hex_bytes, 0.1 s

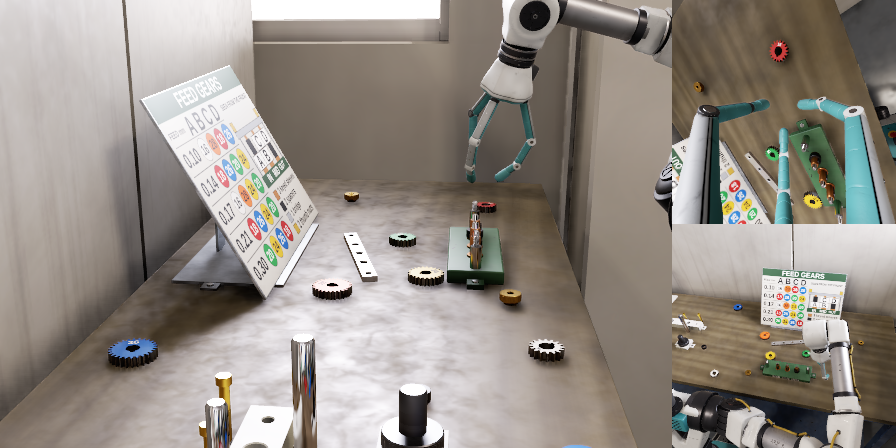R 249 329 1447, -19 95 25, 37 31 -88, 50, tips 0 -32 199, 27 15 199, -27 16 199. Base. Camera 1324, 0 28 96, 100 1 0

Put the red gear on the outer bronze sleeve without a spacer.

8BA72D88F73E82F7E8B67800800800800800800800800800800800800
